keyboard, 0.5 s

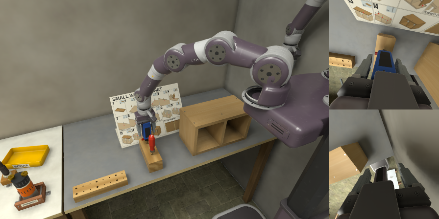R 628 481 1037, 0 100 -1, 99 0 17, 80. L -105 703 812, 1 100 -2, 93 0 38, 66. Base. Camera 1659, -1 57 82, 100 2 0

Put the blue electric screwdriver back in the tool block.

L> d1 r38
